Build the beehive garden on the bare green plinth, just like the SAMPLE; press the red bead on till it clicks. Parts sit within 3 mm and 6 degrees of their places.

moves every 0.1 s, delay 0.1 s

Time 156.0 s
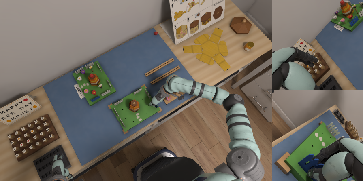C571 R524763320492600500416494445000t512534604i519545605m505544605e612716307 L423712241500600500552500414081t513510603i518411604m503411605e436645150

hold
hold
R501502500
R501505500
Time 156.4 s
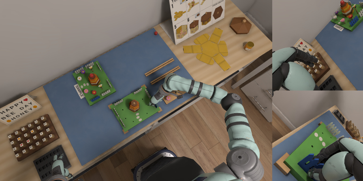C571 R523763321494600496416493446000t512534604i519545605m505544605e610715308 L423712241500600500552500414081t513510603i518411604m503411605e436645150

R501504500
hold
hold
Rt501510497i500496499m499495498
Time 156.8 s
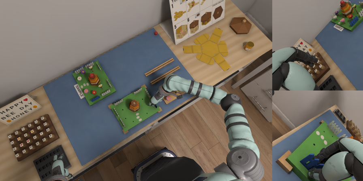C571 R523765321494600496416493446000t512534604i519545605m505544605e610716307 L423712241500600500552500414081t513510603i518411604m503411605e436645150

Rt500503499i500498499m500498499
Rt500499500i500501500m500501500
Rt500499500
Rt500498500i500502500m500502500
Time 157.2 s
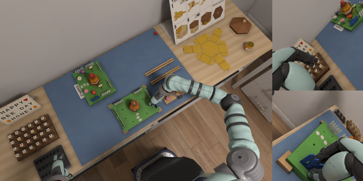C571 R523765321494600496416493446001t512533604i520546606m505546605e610716307 L423712241500600500552500414081t513510603i518411604m503411605e436645150

Rt500497500i500502500m500502500
Rt500494500i499506500m500506500
Rt500493500i500505500
Rt500493500
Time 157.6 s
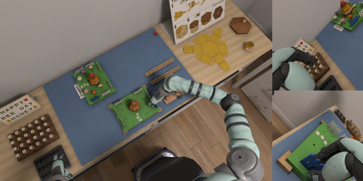C571 R523765321494600496416493446008t512530604i519550606m505550605e610716307 L423712241500600500552500414081t513510603i518411604m503411605e436645150

Rt501494500
R500497499t501499500
R500489499t500501500
R501480499
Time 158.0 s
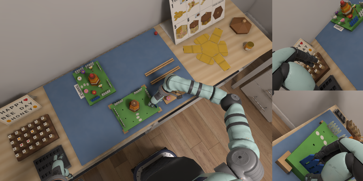C571 R523764321494600496416493446016t513524604i520552606m505552605e610716307 L423712241500600500552500414081t513510603i518411604m503411605e436645150

R503473500t500502500
R506470501
R516472505501501499500
R529476509501501497500
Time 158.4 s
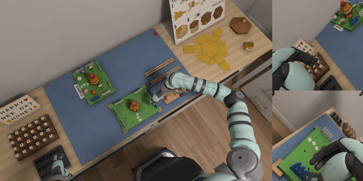C571 R525753321494600497416494446014t513526604i520552606m505552605e612711309 L423712241500600500552500414081t513510603i518411604m503411605e436645150

R538484511501501496500
R539494512502502497500
R530507509501501498500
R518516505500500498500
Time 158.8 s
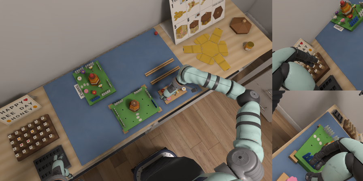C571 R541748326499600500415499448013t513526604i520552606m505552605e623704308 L423712241500600500552500414081t513510603i518411604m503411605e436645150

R508512503
hold
R500499499
hold
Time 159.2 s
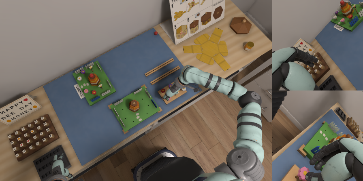C571 R544753328500600500415500448013t513526604i520552606m505552605e625705307 L423712241500600500552500414081t513510603i518411604m503411605e436646150

Rt500497500i500503500m500503500
R501499499t500491500i500509500m500509500
R500500499t500490500i500510500m500510500
R500501499
Rm500504500
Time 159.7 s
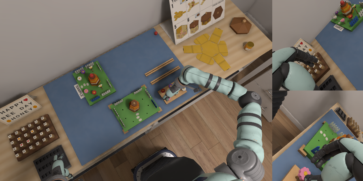C571 R544753327500600500415500448027t513520604i520559606m505559605e625705307 L423712241500600500552500414081t513510603i518411604m503411605e436645150

R501500500
R501501500
R500501499500501500500
R500501499
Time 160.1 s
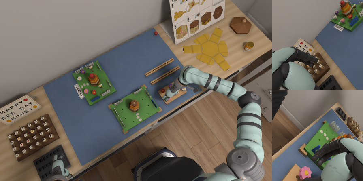C571 R544754328500600500415500448034t513516604i520563606m506563605e625706307 L423712241500600500552500414081t513510603i518411604m503411605e436645150

R501502499
R501504499
R501509499
R501513500
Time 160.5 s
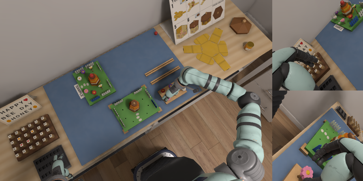C571 R543756328500600500414500449034t513516604i520563606m506563605e625706306 L423712241500600500552500414081t513510603i518411604m503411605e436645150

R500509500
R500502499
hold
hold
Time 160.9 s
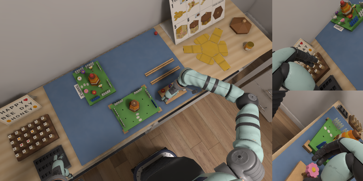C571 R543760328500600500414500449034t513516604i520563606m506563605e624709306 L423712241500600500552500414081t513510603i518411604m503411605e436645150

Rt500502500i500497500m500497500
Rt500504500i500494500m500495500
Rt500504500m500495500
Rt500504500i500494500m500495500
Rt500503500i500494500m500495500
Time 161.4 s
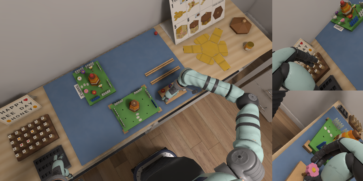C571 R543760328500600500414500449026t513520604i520557606m505558605e624709306 L423712241500600500552500414081t513510603i518411604m503411605e436645150

Rt500503500i500494500m500495500
Rt500503500i500494500m500495500
Rt500499501i500493500m500499500
Rt500503499i500498499m500499499
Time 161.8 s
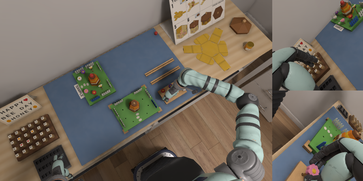C571 R543760328500600500414500449019t513521604i520551606m506554606e624709306 L423712241500600500552500414081t513510603i518411604m503411605e436645150

Rt500505499m500499499
R501497499t501508498i499498498m500496499
R501486499t501507499i499497499
R499474498
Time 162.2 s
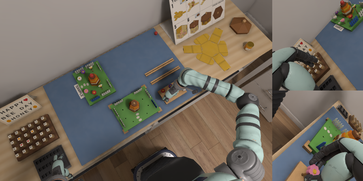C571 R544759328500600500414500449018t513522604i520550605m506554605e624709306 L423712241500600500552500414081t513510603i518411604m503411605e436646150

R492465494t500505499i500497500
R484461489
R474468482
R466480476
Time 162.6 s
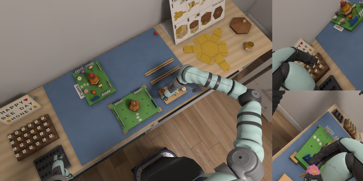C571 R538744324500600500414500449018t513521604i520550606m506553605e624702308 L423712241500600500552500414081t513510603i518411604m503411605e436645150

R461491473
R460499472
R463509474
R468518477500500500500
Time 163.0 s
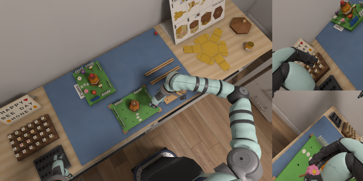C571 R521742313501600500414501448018t513521604i520550606m506553605e612702312 L423712241500600500552500414081t513510603i518411604m503411605e436645150

R479525484
R490528492
R498518497500500501500
hold
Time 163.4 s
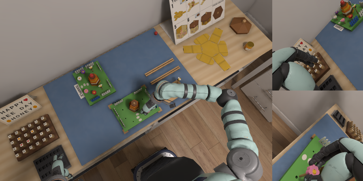C571 R512753307501600499414501448018t513521604i520550606m506553605e603710311 L423712241500600500552500414081t513510603i518411604m503411605e436645150

hold
hold
R501497499501496501500
R501496498502491501500
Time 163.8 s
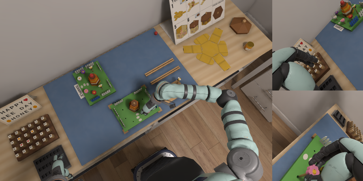C571 R513754307501600500415500448018t513521604i520550606m506553605e603711311 L423712241500600500552500414081t513510603i518411604m503411605e436645150

R501498497503490501500
R501500497503491501500
R501500498501494501500
hold
